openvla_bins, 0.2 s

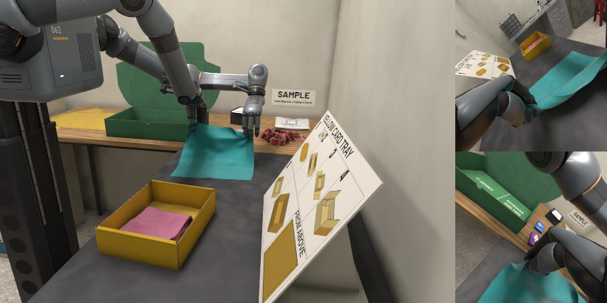R -125 -95 1163, 0 94 35, 20 -34 92, 0, tips 17 38 125, 24 51 125, 6 50 126, -13 47 121. L 77 -67 1122, 0 94 35, 19 -34 92, 0, tips 17 -42 122, 24 -57 124, 6 -55 123, -13 -52 121. Base. Camera 444, 1 -93 -35

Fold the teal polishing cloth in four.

128 128 128 128 128 128 0 128 128 128 128 128 128 128 128 128 128 128 128 128 128 128 128 128 128 0 128 128 128 128 128 128 128 128 128 128 128 128 128 128 128
